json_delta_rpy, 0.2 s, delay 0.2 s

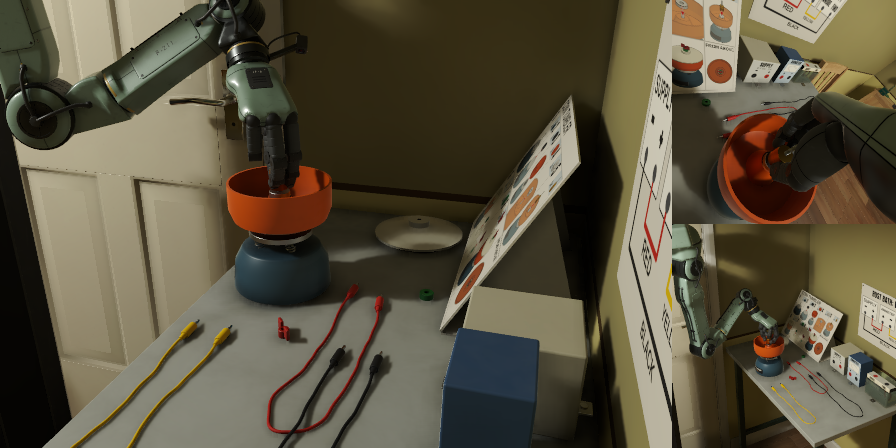R 487 87 189, 1 1 -100, 65 -76 0, 19, tips 19 35 148, 31 73 150, 8 74 149, -13 51 67. Base. Camera 900 -730 485, -34 86 -38, 93 36 -1

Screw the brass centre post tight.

{"arm": {"position": {"x": 0.4, "y": 0.1, "z": 0.2}, "rotation": {"roll": -0.3, "pitch": 0.1, "yaw": 16.4}, "grip": 0.19, "index": {"index_x": 0.0, "index_y": 0.9, "index_z": 0.1}}}
